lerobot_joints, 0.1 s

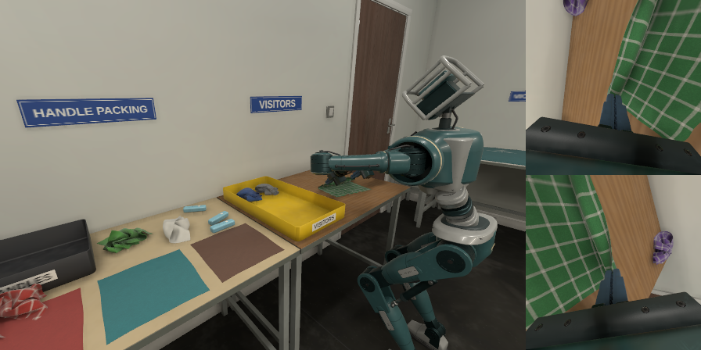R joints 78 38 -97 128 -152 89 17, 466 -113 831, 72 -4 -69, 67 -22 71, 2. L joints 87 42 -103 121 -147 62 0, 501 86 835, 68 -24 -69, -70 4 -71, 1. Torso joints 287. Base. Camera -278 1157 1287, 75 -58 -30, -62 -79 -2
{"right_j1.pos": 78.4, "right_j2.pos": 37.8, "right_j3.pos": -97.0, "right_j4.pos": 127.5, "right_j5.pos": -152.3, "right_j6.pos": 89.2, "right_j7.pos": 17.4, "right_grip.pos": 2, "left_j1.pos": 86.6, "left_j2.pos": 41.8, "left_j3.pos": -103.3, "left_j4.pos": 121.4, "left_j5.pos": -146.9, "left_j6.pos": 61.6, "left_j7.pos": 0.0, "left_grip.pos": 1, "t1.pos": 287.4, "forward.pos": 0.0, "left.pos": 0.0, "turn_left.pos": 0.0}

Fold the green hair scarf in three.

{"right_j1.pos": 78.4, "right_j2.pos": 37.8, "right_j3.pos": -97.0, "right_j4.pos": 127.5, "right_j5.pos": -152.3, "right_j6.pos": 89.2, "right_j7.pos": 17.3, "right_grip.pos": 0, "left_j1.pos": 86.7, "left_j2.pos": 41.8, "left_j3.pos": -103.3, "left_j4.pos": 121.4, "left_j5.pos": -146.8, "left_j6.pos": 61.6, "left_j7.pos": -0.1, "left_grip.pos": 0, "t1.pos": 287.3, "forward.pos": 0.0, "left.pos": 0.0, "turn_left.pos": 0.0}
